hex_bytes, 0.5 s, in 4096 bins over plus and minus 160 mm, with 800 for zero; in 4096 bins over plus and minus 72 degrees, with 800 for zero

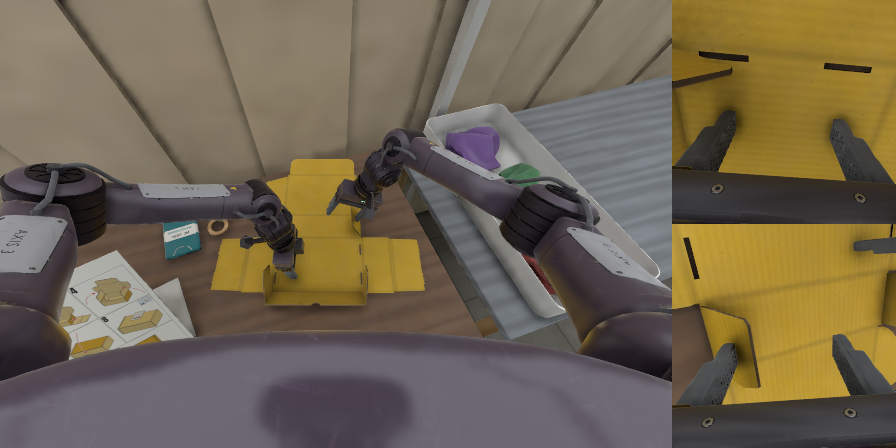R 24 676 425, -40 92 0, -92 -40 1, 80. L -120 742 308, 9 100 0, 0 0 100, 80. Base. Head 0 60. Camera 1538, 0 87 50, 100 0 0

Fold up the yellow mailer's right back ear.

7B28B0A8188180880245D80480080180080080045D800800800800800
